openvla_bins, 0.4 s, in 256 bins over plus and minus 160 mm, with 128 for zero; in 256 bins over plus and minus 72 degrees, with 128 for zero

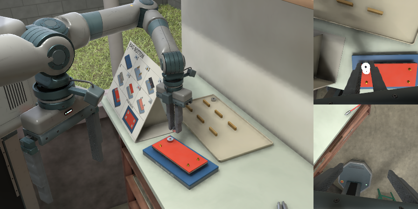R -165 138 693, 5 87 50, -56 44 -70, 128. L 68 84 1285, 6 86 51, 72 31 -62, 23. Camera 809, -5 -86 -50

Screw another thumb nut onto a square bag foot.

128 128 128 128 128 128 255 104 145 119 126 100 112 0
